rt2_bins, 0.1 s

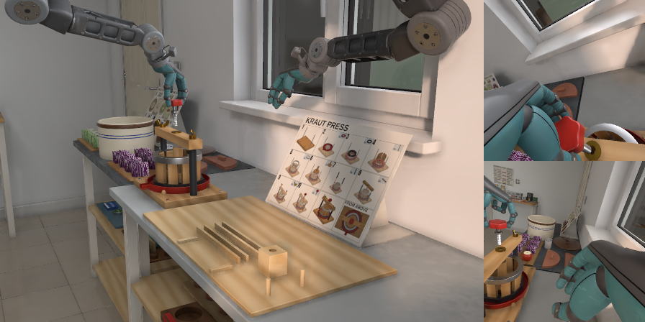R 399 -67 312, -3 45 -89, 87 45 20, 20, tips 15 29 124, 23 64 125, 6 64 126, -10 40 66. L 446 263 304, 0 1 -100, -96 26 0, 46, tips 15 -13 124, 24 -75 125, 6 -75 125, -10 -43 56. Base. Camera -1045 -234 466, 96 18 -22, 18 -98 0

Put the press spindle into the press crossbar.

0 128 128 128 128 128 128 202 128 128 128 128 128 128 128 128 128 128 128 128 129 127 127 128 128 128 170 128 128 128 128 128 128 128 128 128 128 128 128 128 128 128
